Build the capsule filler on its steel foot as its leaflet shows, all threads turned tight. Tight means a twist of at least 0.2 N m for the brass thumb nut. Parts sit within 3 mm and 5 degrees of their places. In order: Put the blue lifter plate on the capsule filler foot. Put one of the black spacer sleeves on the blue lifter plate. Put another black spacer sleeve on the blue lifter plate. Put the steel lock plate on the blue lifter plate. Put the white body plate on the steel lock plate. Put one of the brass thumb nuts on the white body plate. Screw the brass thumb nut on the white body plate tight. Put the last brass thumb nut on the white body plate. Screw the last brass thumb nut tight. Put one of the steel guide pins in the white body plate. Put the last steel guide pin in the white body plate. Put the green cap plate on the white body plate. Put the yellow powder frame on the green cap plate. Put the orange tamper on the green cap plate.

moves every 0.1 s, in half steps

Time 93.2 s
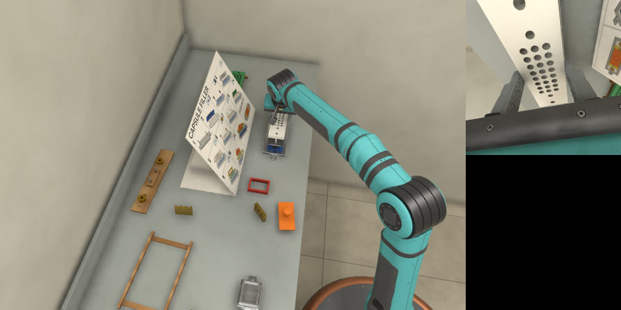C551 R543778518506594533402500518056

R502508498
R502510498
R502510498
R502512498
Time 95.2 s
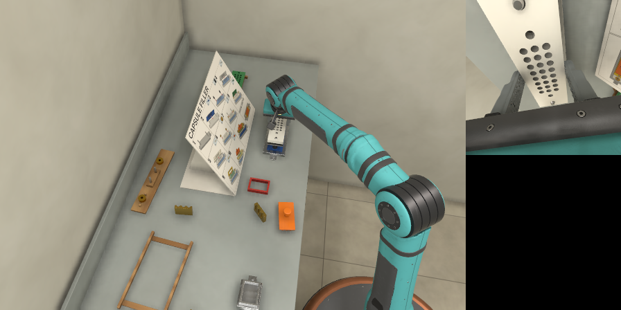C551 R543784518506594533402500518056

R504510497
R504510497
hold
R502500500
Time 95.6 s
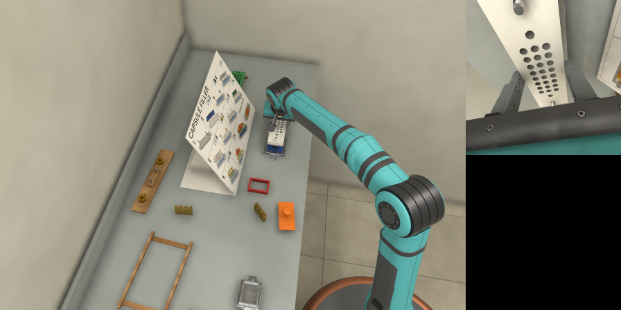C551 R543786518506594533402500518056

hold
hold
R502498500500500500510
hold
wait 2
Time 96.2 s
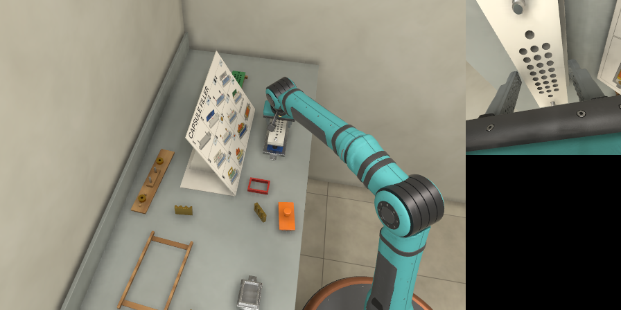C551 R544786518506594533402500518066

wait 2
R499470492
R494446481
R484430448
R472436414
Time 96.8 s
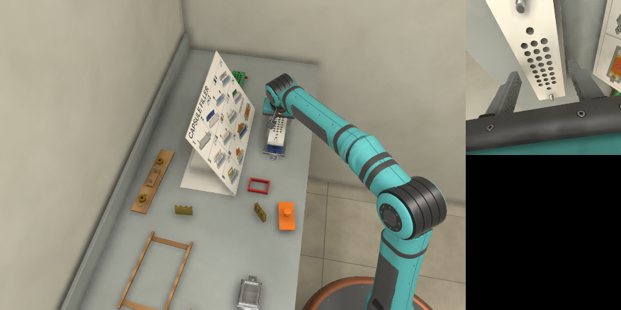C551 R542780515506594533402500518066

R463452387502498500500
R456468372
R453480368
R454488366500498500500
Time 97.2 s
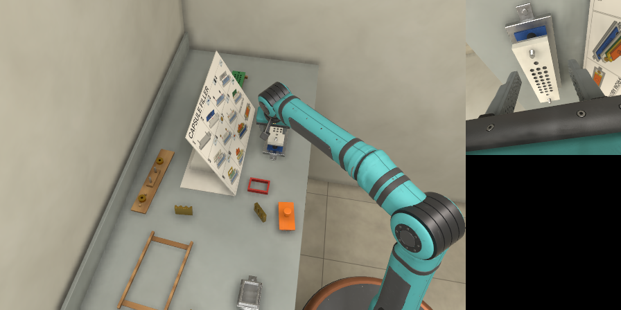C551 R535774495506594534402500517066

R454494366
R454496366
R453496366500498500500
R451496366
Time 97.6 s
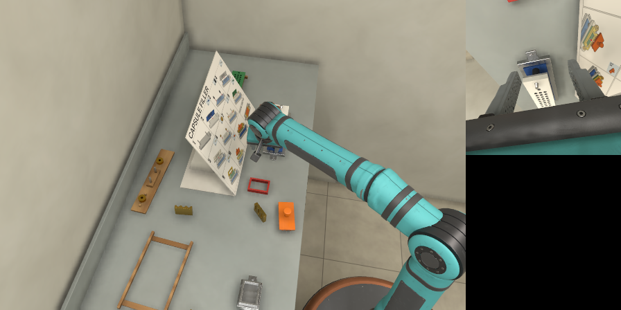C551 R527773474506594535401500517066

R447496369502498502500
R442496372
R435496375502498502500
R426494380500498500500
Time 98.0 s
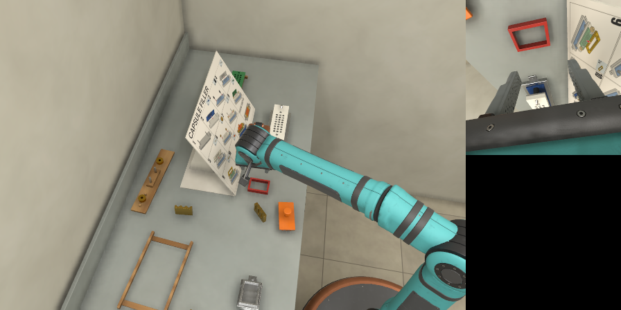C551 R518773452506593536401500516066

R413492388500496500500
R403490398502496500500
R392488411502496500500
R382488426502496500500
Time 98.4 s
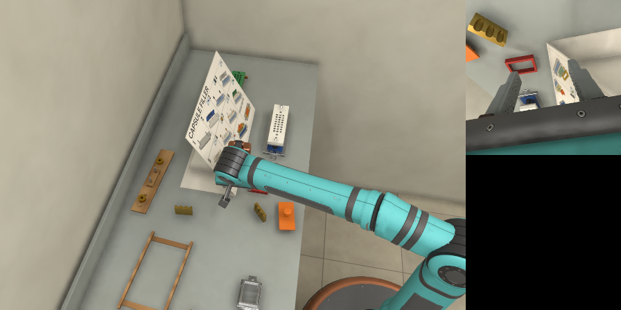C551 R505772437506592538401500514066

R373486445502494500500
R366484462504494501500
R363482481504494501500
R361482496506494501500
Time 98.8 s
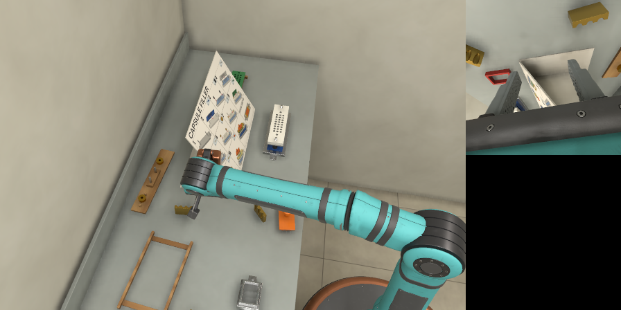C551 R481769428505591540401500511066

R361484515506492499500
R364486530506492499494
R372490550506494501500
R383494569506494502492
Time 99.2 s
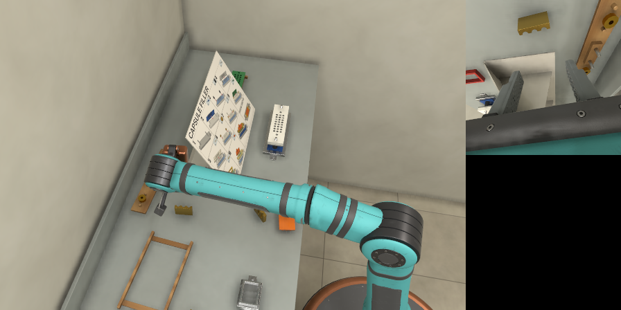C551 R460767431504590543400501507060

R400502591506494502500
R419508607506494502494
R442514623508492502500
R460516630508492502494
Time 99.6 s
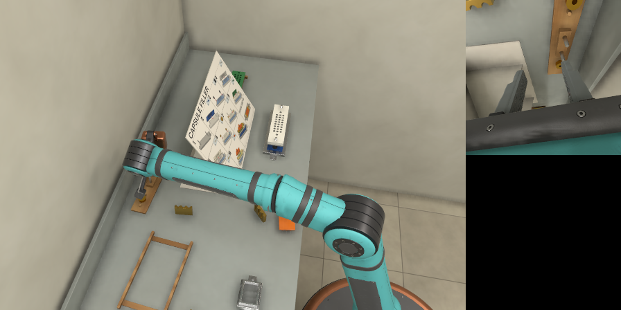C551 R443768446502589545400500504049

R475522635506492500500
R481530632504496500495
R487544626
R490558610
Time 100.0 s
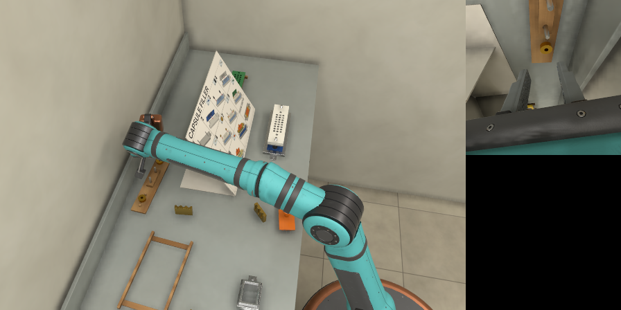C551 R438773468501588548400500500038

R494562574
R498556540
R500536512
hold
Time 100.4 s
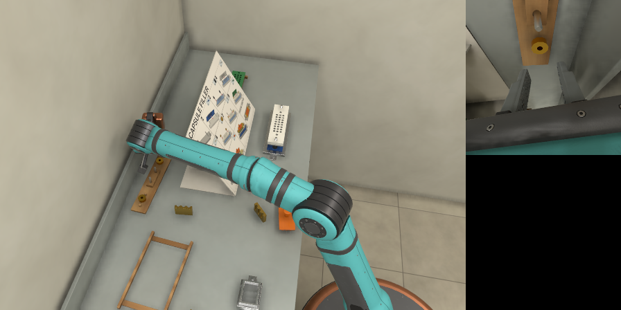C551 R437784480501588548400500500038

hold
hold
R502498498
hold
R502508498
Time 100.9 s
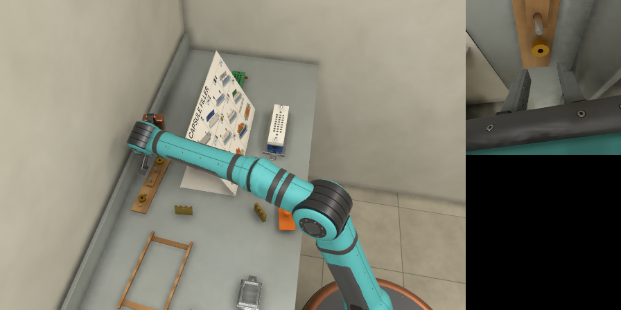C551 R437784480501588548400500500038

R502528498
R502546498
R502554498
R502544498
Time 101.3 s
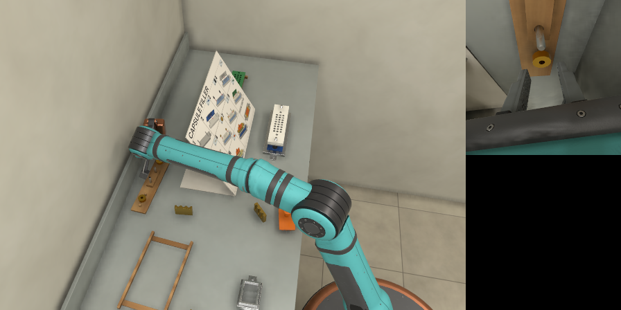C551 R437791480501588548400500500038

R502524498
hold
hold
R502498498500500500475
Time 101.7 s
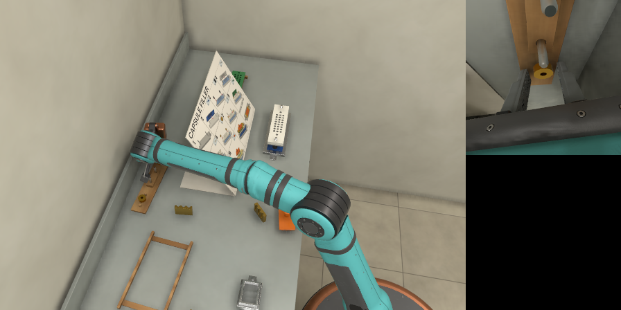C551 R437794480500588548400500500038

hold
hold
hold
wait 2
R502468500
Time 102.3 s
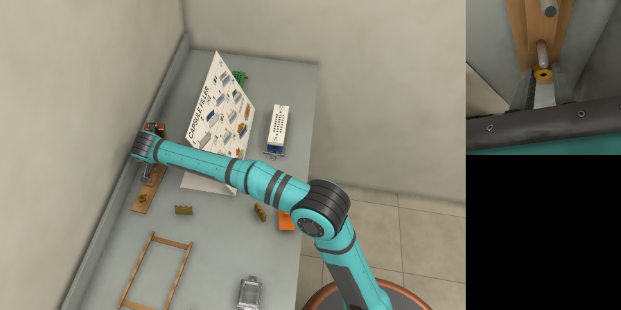C551 R437794480501588548400500500023

R502436496
R500400482500494502500
R496384462500484502500
R490398430500472500500
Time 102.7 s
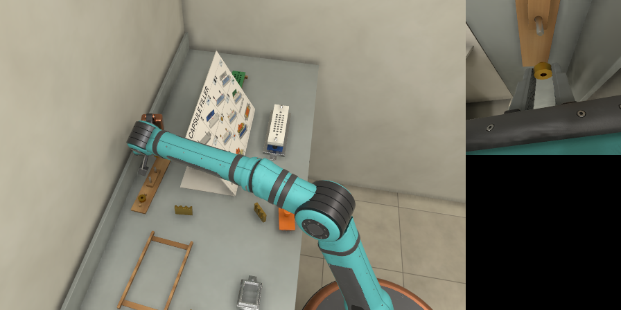C551 R436780477498588548400500495023

R486422404500460500500
R498448382500456500500
R516462373500454500500
R544468372500458502500
